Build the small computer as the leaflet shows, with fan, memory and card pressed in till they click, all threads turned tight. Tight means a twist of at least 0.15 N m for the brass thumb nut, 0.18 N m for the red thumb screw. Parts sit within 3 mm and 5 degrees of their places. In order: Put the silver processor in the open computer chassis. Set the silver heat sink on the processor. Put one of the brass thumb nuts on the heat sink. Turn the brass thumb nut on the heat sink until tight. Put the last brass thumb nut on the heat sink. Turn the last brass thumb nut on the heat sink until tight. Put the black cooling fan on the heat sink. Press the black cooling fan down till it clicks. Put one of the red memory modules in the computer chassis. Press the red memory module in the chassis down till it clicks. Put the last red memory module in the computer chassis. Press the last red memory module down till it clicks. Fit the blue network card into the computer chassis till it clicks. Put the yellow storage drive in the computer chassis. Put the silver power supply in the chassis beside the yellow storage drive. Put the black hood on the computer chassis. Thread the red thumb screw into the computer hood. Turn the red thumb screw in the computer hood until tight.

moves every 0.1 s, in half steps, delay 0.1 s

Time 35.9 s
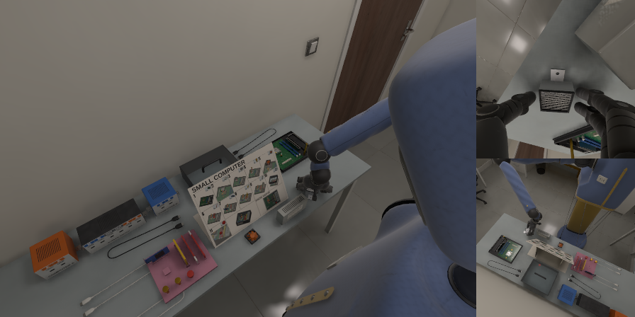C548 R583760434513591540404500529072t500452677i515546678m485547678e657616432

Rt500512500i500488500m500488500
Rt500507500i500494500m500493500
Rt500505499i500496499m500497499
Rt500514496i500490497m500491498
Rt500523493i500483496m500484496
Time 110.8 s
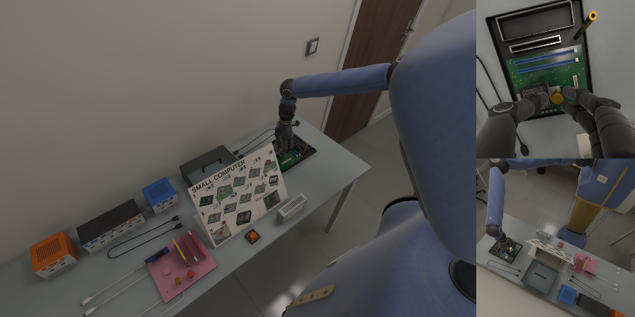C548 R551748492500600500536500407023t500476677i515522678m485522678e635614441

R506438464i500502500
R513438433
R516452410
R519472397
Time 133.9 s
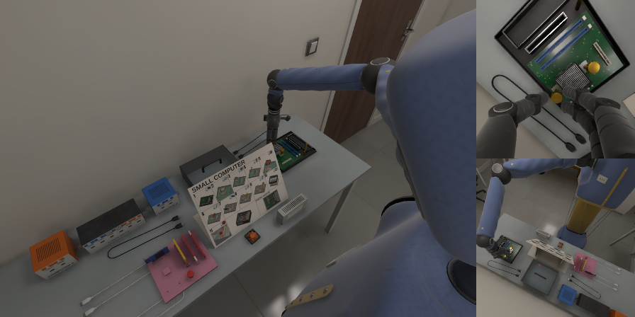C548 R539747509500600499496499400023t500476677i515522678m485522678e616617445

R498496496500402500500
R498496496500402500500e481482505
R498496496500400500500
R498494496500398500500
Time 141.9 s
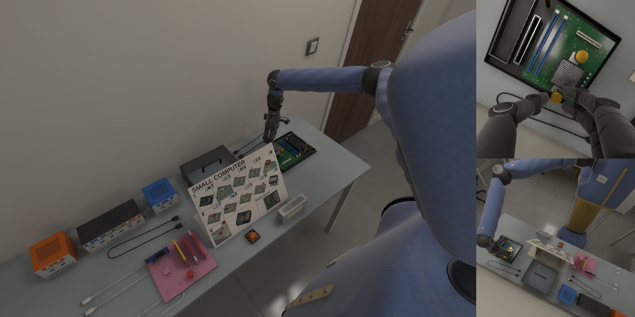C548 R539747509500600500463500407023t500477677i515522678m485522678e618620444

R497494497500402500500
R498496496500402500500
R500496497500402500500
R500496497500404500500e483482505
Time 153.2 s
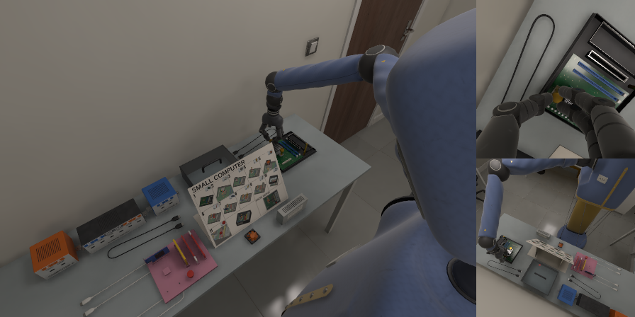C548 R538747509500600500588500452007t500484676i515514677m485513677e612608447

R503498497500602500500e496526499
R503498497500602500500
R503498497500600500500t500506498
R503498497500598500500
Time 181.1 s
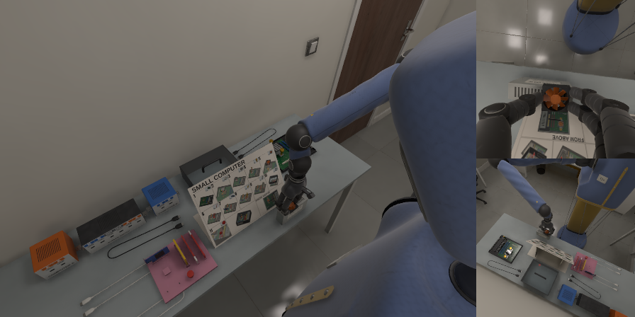C548 R549736397499600499423499436044t500466676i515533678m485533678e638608440

R584498565500502500500
R574500573e602486444
R564500583501502498500e578484455
R549498592e553488466
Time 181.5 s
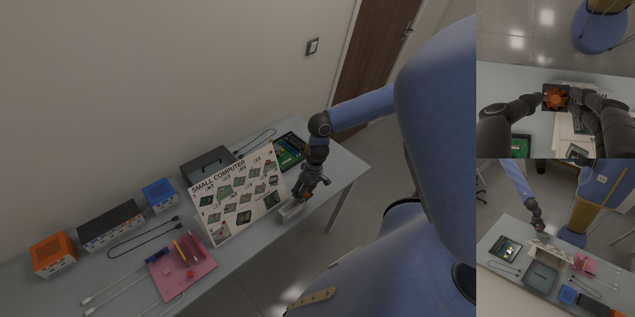C548 R569737414499600499422499437044t500466676i515533678m485533678e664605429

R532496600501502498500e532492480
R514498604e508492496
R494498606503502500500
R481498606
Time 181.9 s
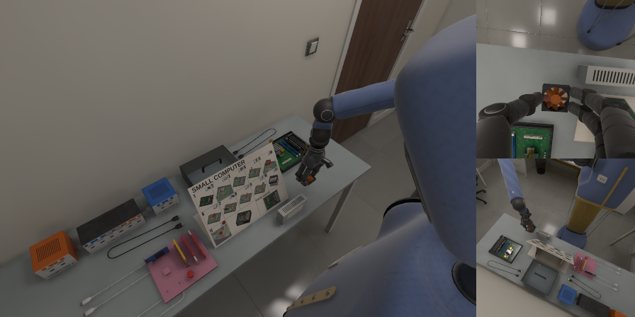C548 R575737437500600499422499438044t500466676i515533678m485533678e671603424

R469498601501502498500
R460496597
R452496595503502500500e437498536
R450498593e431494537
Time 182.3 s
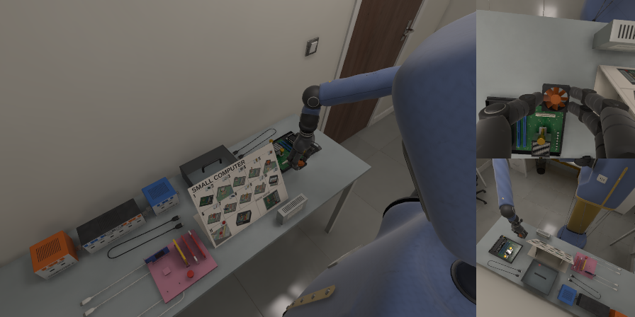C548 R567737460500600498421499439044t500466676i515533678m485533678e661603430

R447498594503502500500
R447498594
R450504593503502500500
R451508589
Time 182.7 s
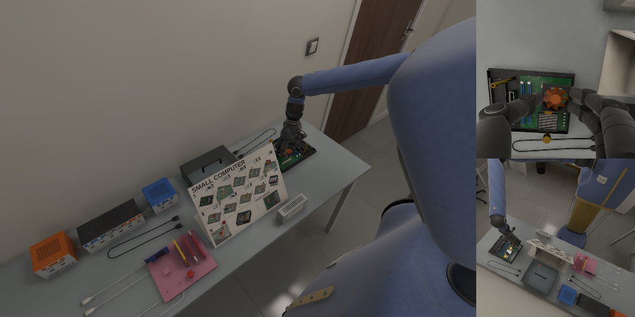C548 R555738481500600499420499440044t500466676i515533678m485533678e645603438

R456512580e420510525
R463516565
R476520542
R489522520
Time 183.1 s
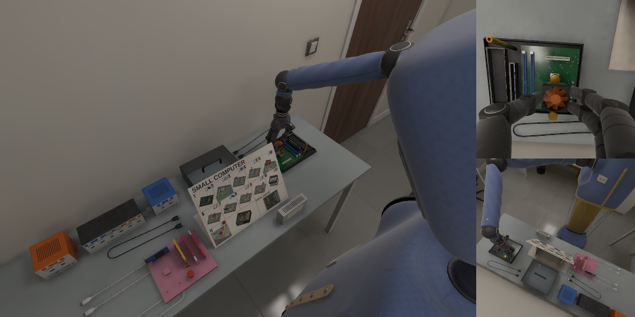C548 R546742498500600499420499440044t500466676i515533678m485533678e628605444

R499512504
hold
R501498496
hold
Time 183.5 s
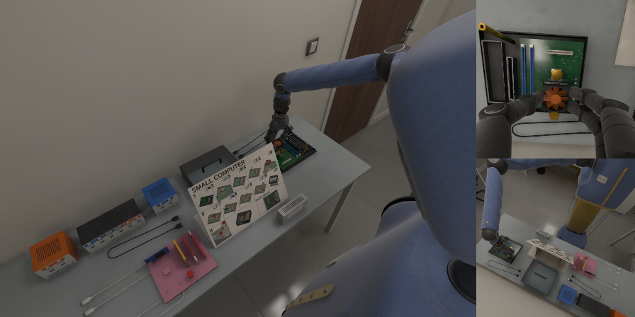C548 R545744499500600499420500440044t500466676i515533678m485533678e625607444

hold
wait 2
R500496497
R498500499
R498504499
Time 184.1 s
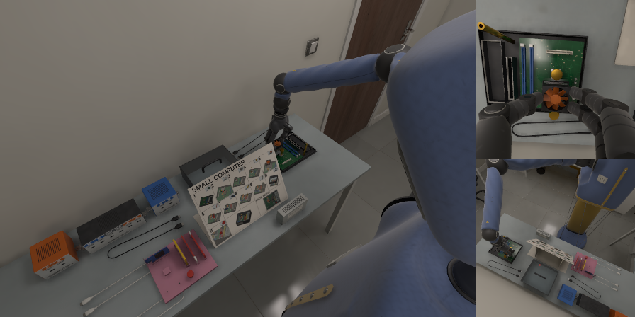C548 R545745500500600500420500440044t500466676i515533678m485533678e625607444

R498506499
R498506499
R500506497
R500506497
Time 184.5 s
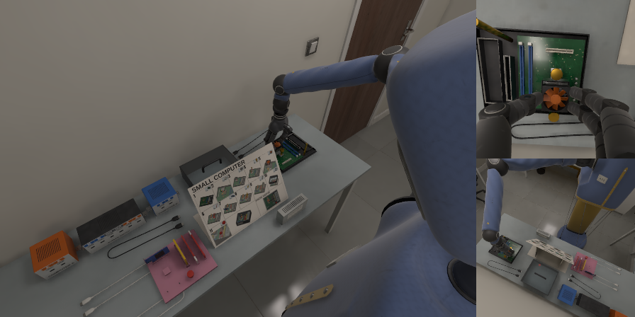C548 R545747500500600500420500440044t500466676i515533678m485533678e624608445

R500504497
R501504496
hold
R500496497
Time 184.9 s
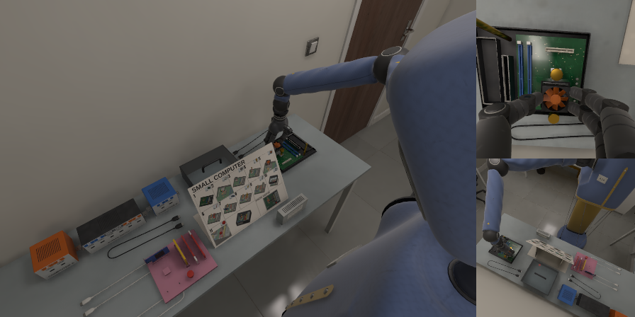C548 R545748500500600500420499440044t500466676i515533678m485532678e624609444

hold
hold
hold
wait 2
Rt500517495i500487497m500486496
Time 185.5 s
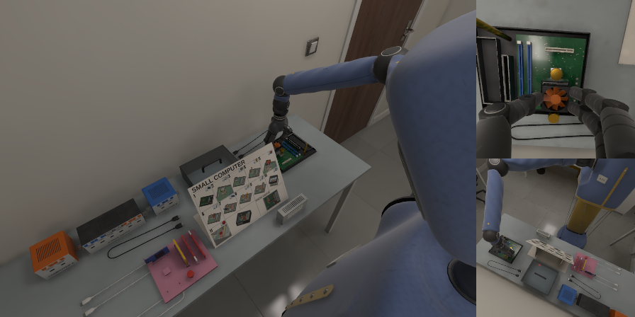C548 R545748500500600500420500440045t500466676i515533678m485533678e624609445

Rt500505499i500496499m500496499
Rt500499500i500501500m500501500
Rt500498500i500502500m500502500
Rt500497500i500503500m500503500
Rt500496500i500504500m500505500
Rt500495500i500504500m500505500
Rt500497500m500503500
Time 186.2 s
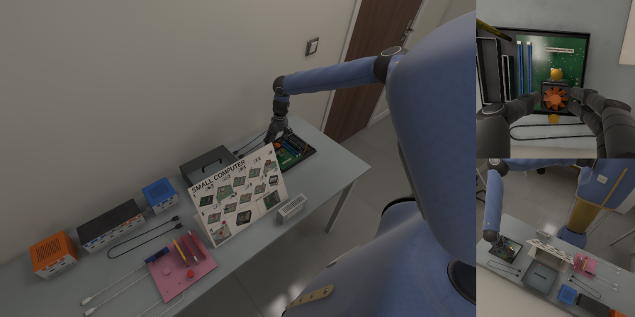C548 R545748500500600500420500440050t500463676i515536678m485536678e624609445

R501496496
hold
R500492497
R500476497
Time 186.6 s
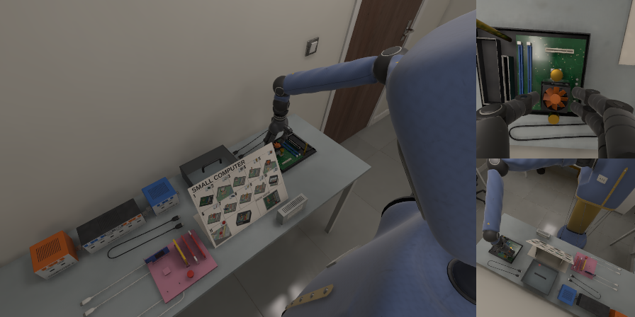C548 R545748500500600500420500440057t500459676i515539678m485539678e624609444

R500464497
R498474499
hold
R500496497
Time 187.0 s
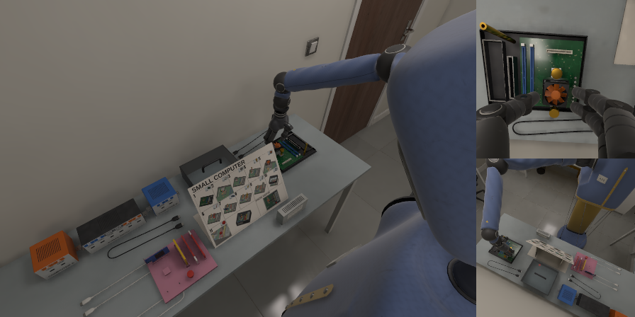C548 R545743500500600500420500440057t500459676i515539678m485539678e625607444

hold
R500496497t500504501i500495500m500495500
Rt500511501i500488500m500488500
R501498496500498500500t500511500i500488500m500488500
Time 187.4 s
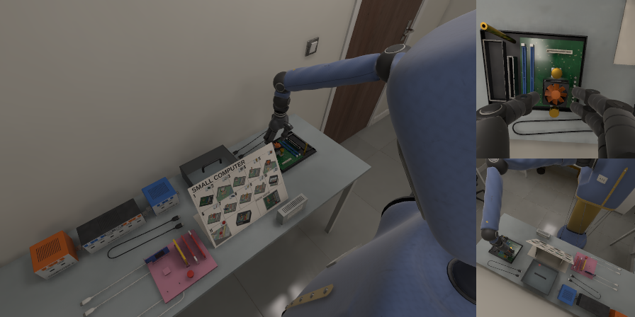C548 R545744500500600500420500440056t500460676i515538678m485538678e625607444

Rt500512500i500488500m500488500
Rt500505498i500497499m500497499
Rt500516495i500489497m500489497
R500498497t500503499i500498499m500497499
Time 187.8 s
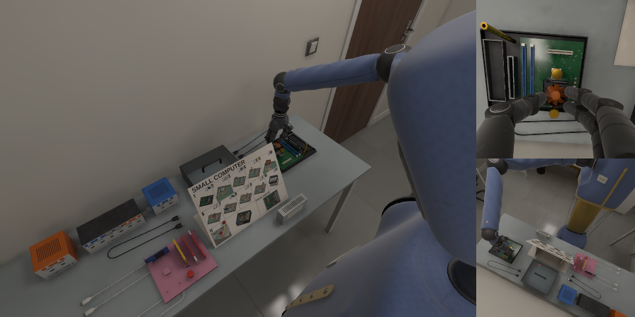C548 R545744500500600500420500440031t500472677i515526678m485526678e625607444

R500504497t500512497i500490498m500490498
R500510497t500495503i500502502m500502502
R500514497t500504500i500497500m500497500
R500514497t500493503i500505502m500505502
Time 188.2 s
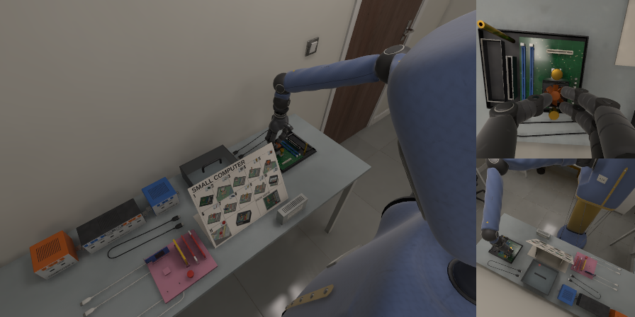C548 R545745500500600499420500440013t500483674i515518676m485518676e625608444

R501522498t500492503m500506502
R501526498t500491504i500507503m500507503
R501528498t500490504i500508503m500508503
R501532498t500489504m500509503
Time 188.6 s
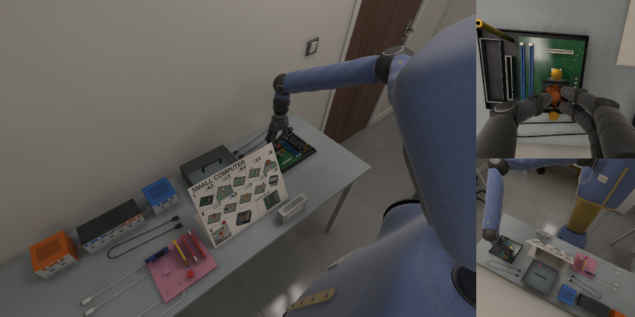C548 R545746500500600500420500440013t500482674i515518676m485518676e624609444

Rt500487505i500509504m500510504
R503530497t500486505i500510504m500511504
R503520497t500485506i500511505m500512505
R503510497t500484506i500512505m500513505
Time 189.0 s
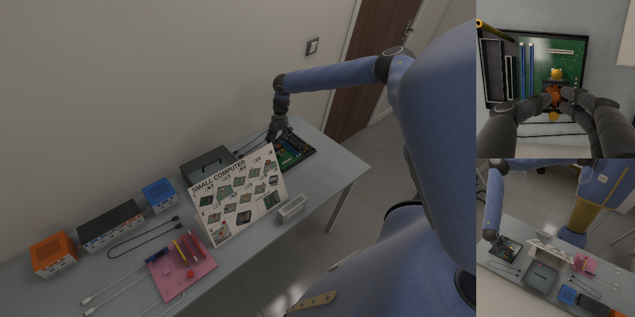C548 R545746500500600500420500440013t500482674i515518676m485518676e623609445

R501496498t500483506i500513505m500514505
R501488496t500484505i500512504m500513504
R501488493t500496501
Rt500507498i500504501m500503501
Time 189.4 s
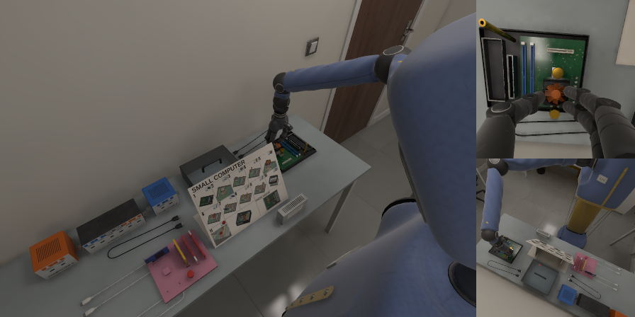C548 R545745500500600500420500440033t500469679i515524679m485525679e625608444

Rt500510497i500495498m500494498
Ri500492497m500491497
Rt500504498
Rt500501499
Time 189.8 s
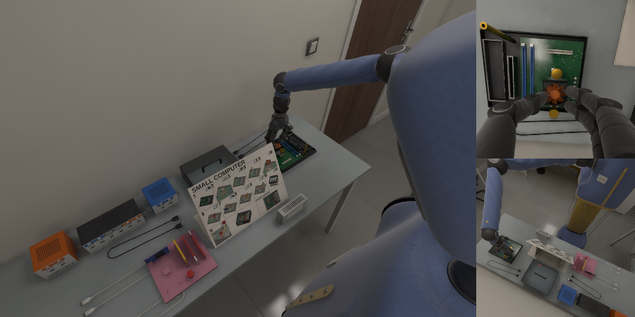C548 R545744500500600500420500440032t500474678i515528680m485528680e625608444

R500482497t500492499i500507499m500507499e492494504
R500458497t500483500i500516500m500517500e499478502
R500428497t500476500i500524500m500524500e507470501
R500404497t500474500i500527500m500527500
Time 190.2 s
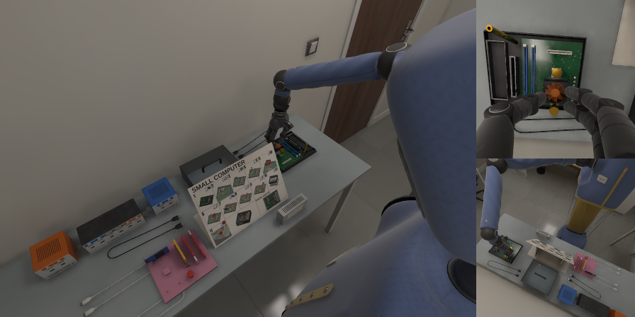C548 R545740500500600500420500440039t500468677i515530678m485530678e626605444

R500392497t500473500i500528500m500528500
R498388496t500474500i500528500m500528500
R493392489500498500500t500473499i500528499m500528499
R487392481502496501500t500483500i500520499m500520499e515460494
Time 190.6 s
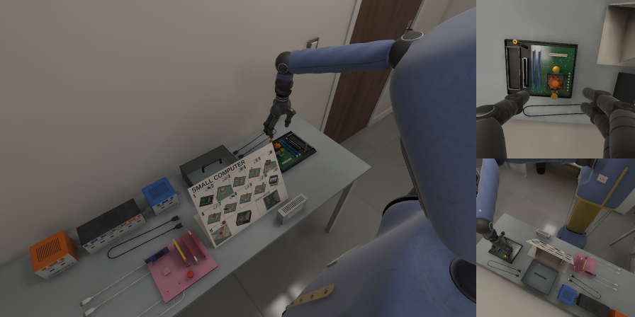C548 R545721500499600500420500440096t500440677i515559679m485559679e632596443

R473404463506490502500t500488500e519464492
R460416442511484506500t500493500e523476490
R450432426512480507500e523482490
R443446418514478509500t500499500i500501500e523488490
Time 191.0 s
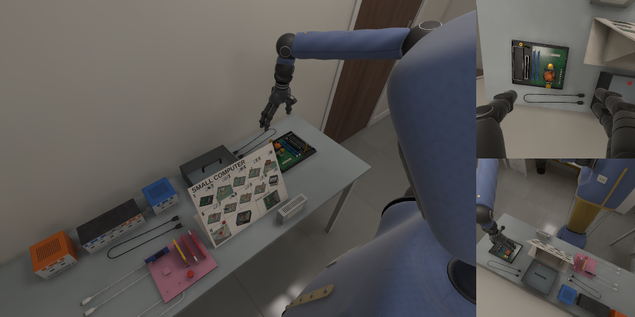C548 R540698492496600506425501434144t500416677i515582678m485583678e638588440

R438456414515476510500e519494492
R437462413518474510500t500501500e508496496
R437468413518472507500e503496500
R437474410518470507500e493498502
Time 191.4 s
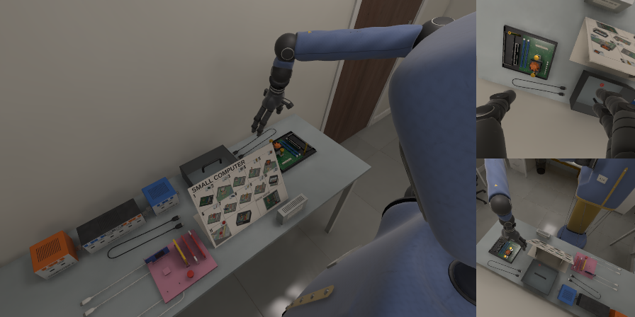C548 R527687474488598517438506422146t500415677i515584678m485583678e642585439

R437476410519470505500e485498506
R437478410519470505500e472494509
R435480409517468501500e459488513
R436480407517468498500e446486516
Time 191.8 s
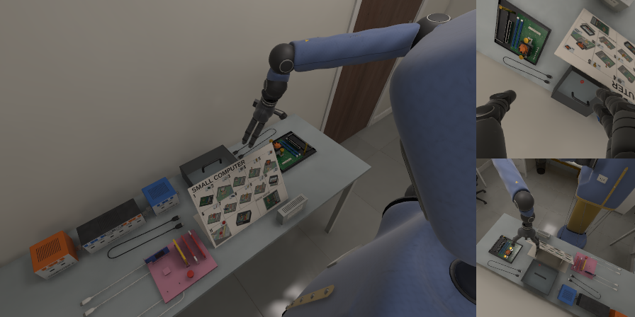C548 R513682455479594528456516411146t500415677i515584678m485583678e637583441

R435478409515468497500e435482517
R434480410513468493500e415460516
R435480411510468490500e399442511
R435480411507468488500e394432504
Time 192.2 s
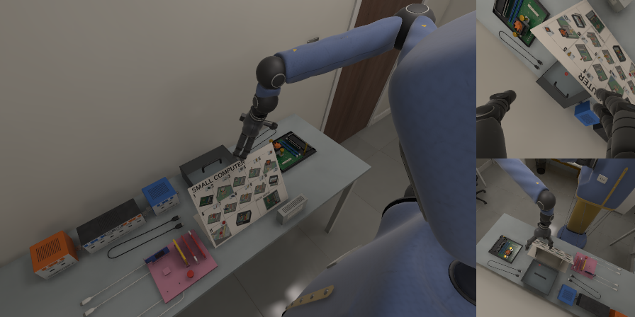C548 R499679436474591533480529406146t500415677i515584678m485583678e619577444

R437478413504468485500e394424497
R437478413501468483500e390442493
R437478413498470483500e392460490
R434480413495470483500e395468487
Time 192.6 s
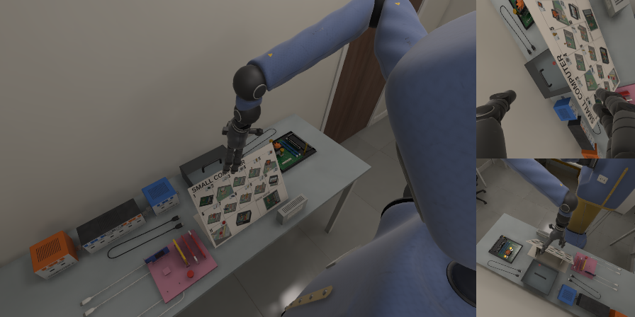C548 R486675417475592531506534406146t500415677i515584678m485583678e593561443

R433480412492468481500e394450475
R433480412491468480500e392438464
R433482412490470481500e400456465
R434486410488472483500e407480471
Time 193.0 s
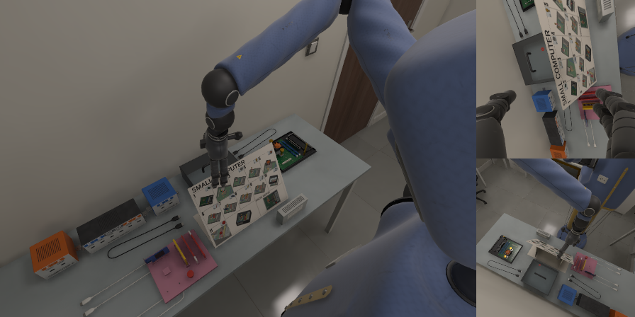C548 R472671398483596523532527409146t500415677i515584678m485583678e567549437

R434492413487474484500e411498474
R433498415486474486500e412506472
R434510413486476486500e409516472
R436522414486478489500e409526472
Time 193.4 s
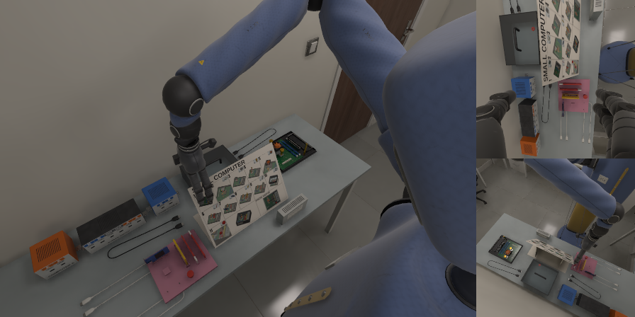C548 R458670379492599511553514417146t500415677i515584678m485583678e545545429

R444546423488482490500e415540478
R457570442491486492500e429558486
R475590464493490497500e448570497
R490600484
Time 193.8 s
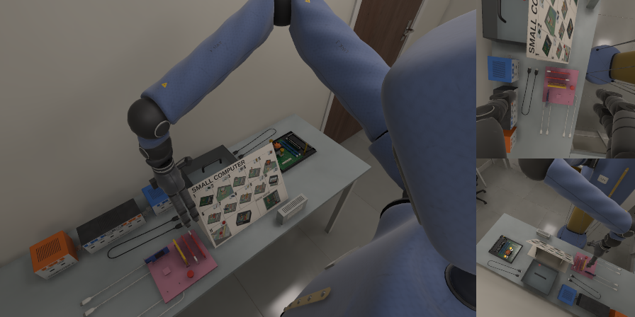C548 R446680362500600502565501424146t500415677i515584678m485583678e525553423

R501606496
R504608498
R501606498e479576504
R501606498502500501500e480576502
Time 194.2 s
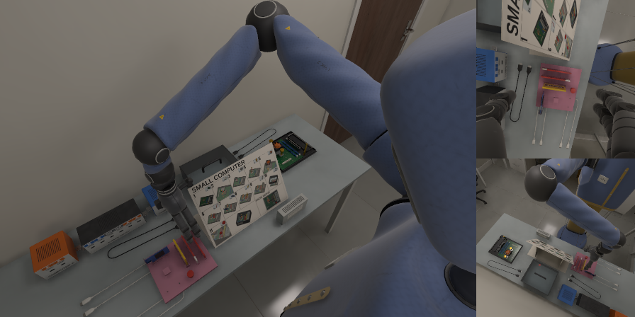C548 R445703361501600499567499426146t500415677i515584678m485583678e518570424

R500606497e480576499
R503608497
R503602497e495590506
R504588498e501586506
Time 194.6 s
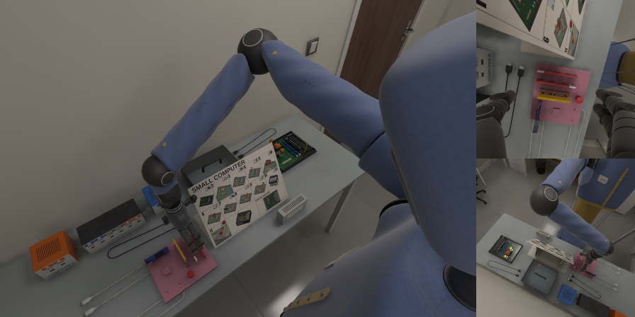C548 R444727360501600500567499426146t500415677i515584678m485583678e513586423

R501570498
R500552497
R500526497
hold
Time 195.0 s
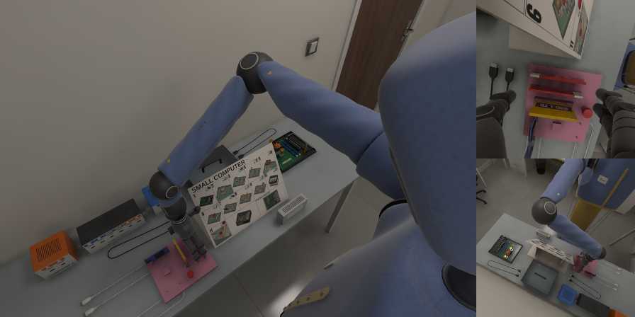C548 R445744361500600500567499426146t500415677i515584678m485583678e512601423

R500500497
hold
hold
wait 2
R501510498
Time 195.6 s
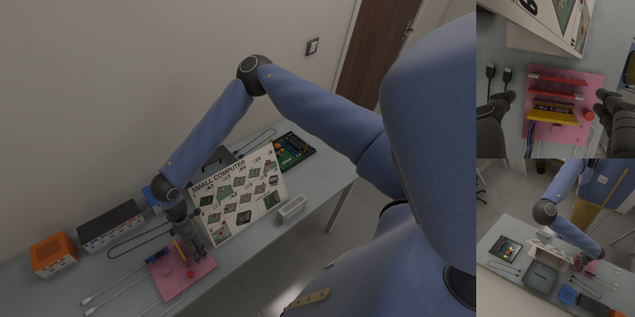C548 R445745360500600500567500426146t500415677i515584678m485583678e512602423

R503524497
R501534496
R501536496
R501530496
